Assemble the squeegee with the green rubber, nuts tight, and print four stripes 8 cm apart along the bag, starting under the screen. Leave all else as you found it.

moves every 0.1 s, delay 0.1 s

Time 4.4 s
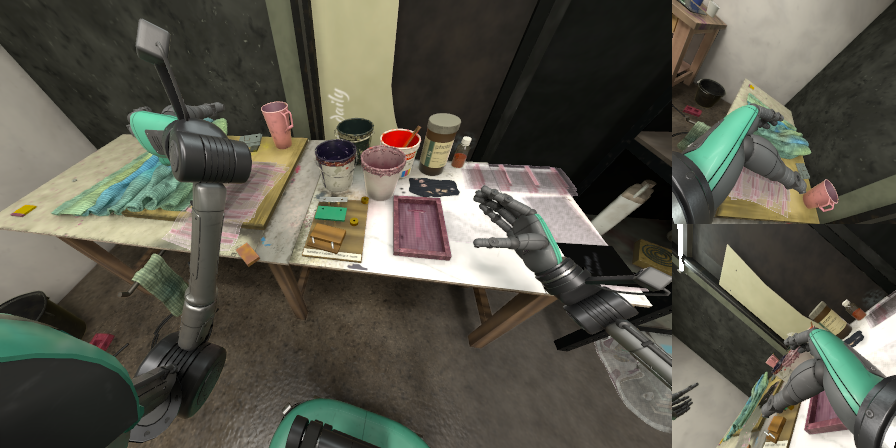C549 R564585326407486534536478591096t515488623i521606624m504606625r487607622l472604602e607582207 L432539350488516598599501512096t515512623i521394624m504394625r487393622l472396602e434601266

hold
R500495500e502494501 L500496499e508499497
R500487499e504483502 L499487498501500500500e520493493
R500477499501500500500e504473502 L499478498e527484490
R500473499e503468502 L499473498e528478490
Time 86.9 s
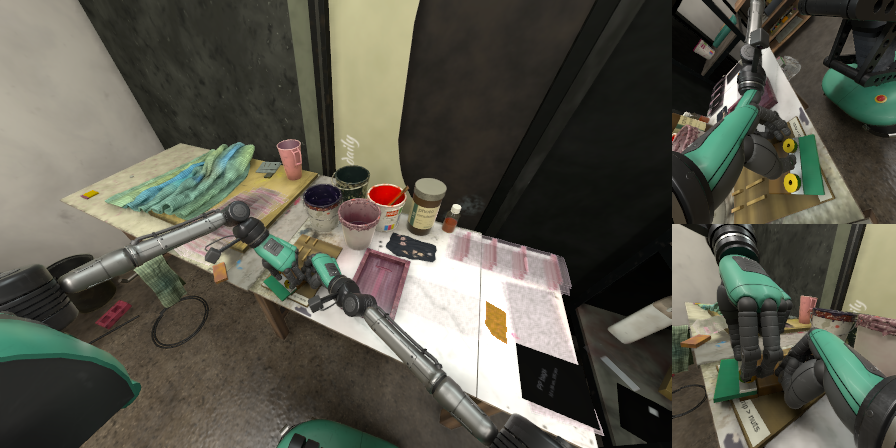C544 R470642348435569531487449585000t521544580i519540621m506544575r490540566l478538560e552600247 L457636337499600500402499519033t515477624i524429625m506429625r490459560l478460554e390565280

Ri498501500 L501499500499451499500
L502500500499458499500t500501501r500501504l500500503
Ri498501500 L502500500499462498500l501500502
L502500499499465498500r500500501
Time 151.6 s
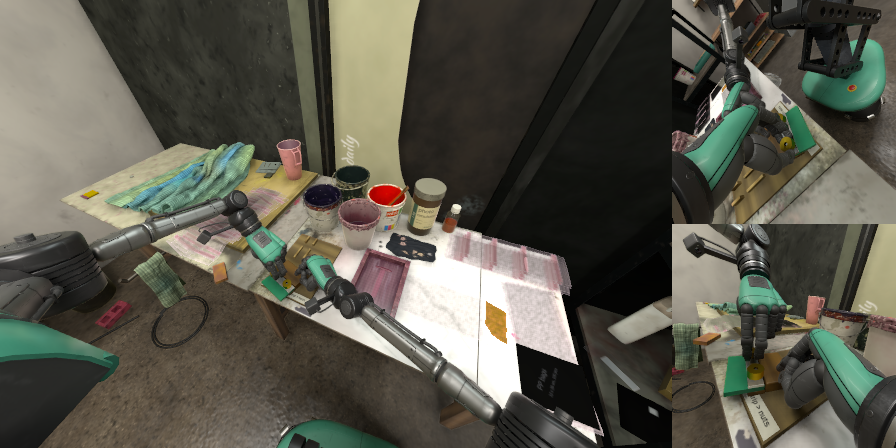C544 R467643346434570528482449584000t521544580i517551625m506544575r490540566l478538560e555597252 L446640347501600500435501576016t515468624i524436625m506436625r490457556l478458551e405563297

L499501502500557502500
L498501502501548502500
L498501502500527502500
hold
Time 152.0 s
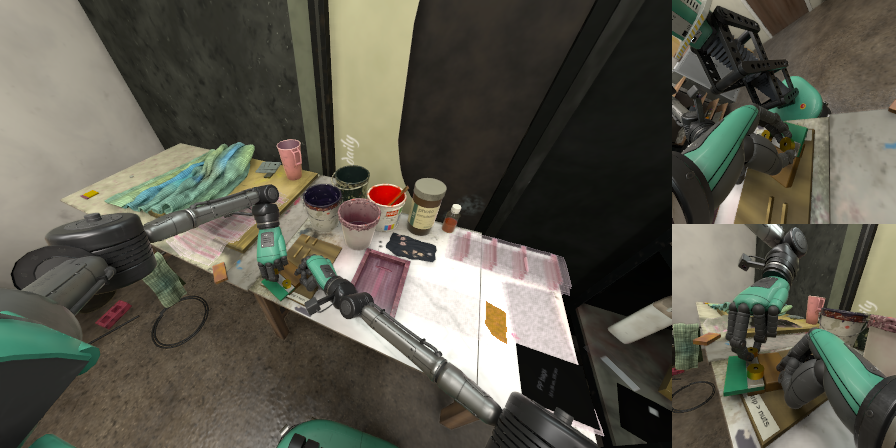C544 R467643346434570528482449584000t521544580i517551625m506544575r490540566l478538560e555597252 L446640347501600500493500600016t515468624i524436625m506436625r490457556l478458551e416562304

L498501502500502501500
hold
hold
L498501501500501502500t500490497i499506498m500506497
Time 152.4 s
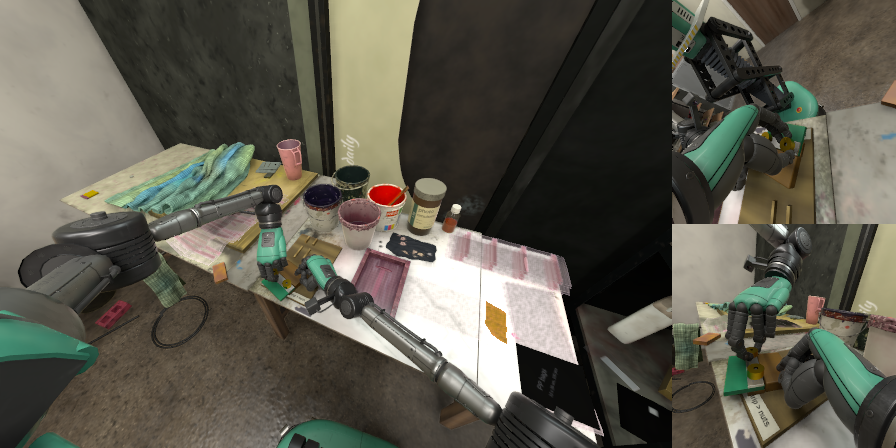C544 R467643346434570528482449584000t521544580i517551625m506544575r490540566l478538560e555597252 L446640347501600499495501600016t515468624i524436625m506436625r490457556l478458551e416562304

L498500501500498502500t500498500i500501500m500501500
L497496501500478501500t500501500i500499500m500499500
L497492501500457500500t500501500i500498500m500499500e473496487
L497492501500445500500t501502500i500498500m500499500e464494481
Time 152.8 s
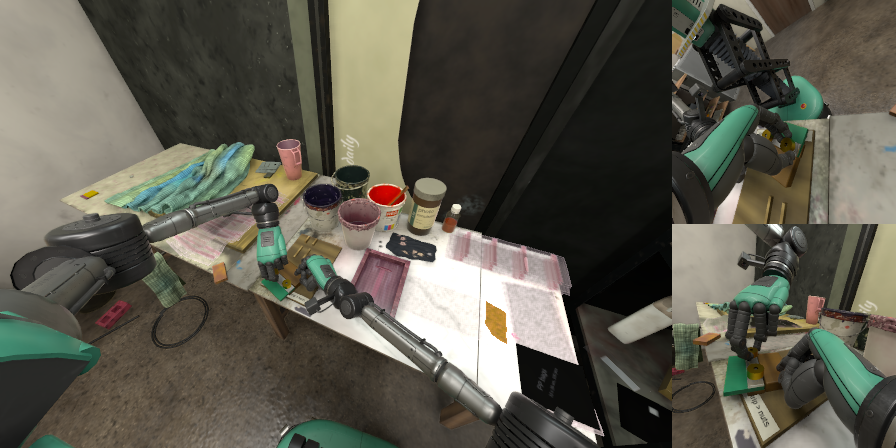C544 R467643346434569528482449584000t521544580i517551625m506544575r490540566l478538560e555597252 L446638347500600500466500594021t514470624i524434625m507433626r490457556l478458551e411562301

Ri499500499 L498494500499442500500t501502500i500498500m500499499e460494475
L499498499499442500500t500506500i500495500m500495499r500502502l500501502e458493470
L499500499499442499500t500506500i500496500m500495500r500501504l500501503
L499500499499442499500t500505500m500497500r500502507l500502503
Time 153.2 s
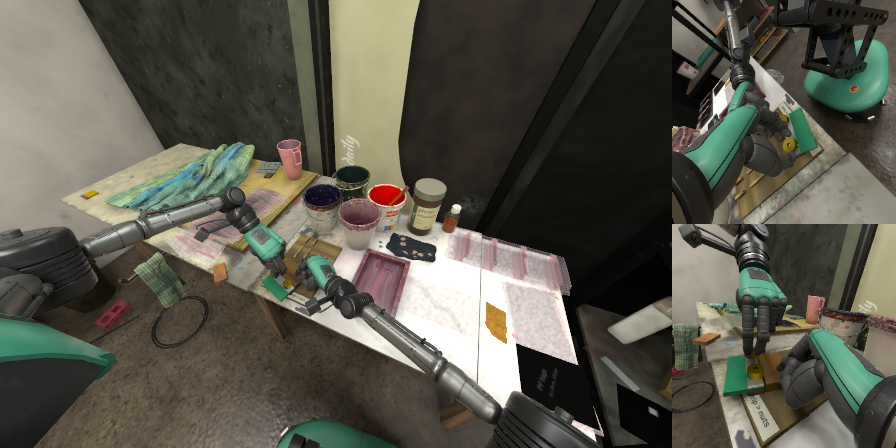C544 R467643346434570528482449584000t521544580i517551625m506544575r490540566l478538560e555597252 L445637347499600500408499540030t515474624i524430625m507429625r490458557l478459552e395559290

L499499499499443499500t500503500r500501506l501502505
L501499499499448499500r500501503l501501503
L501500499499454499500i500499500r500500502l500500503
L501500499500459499500r500500502l500500502
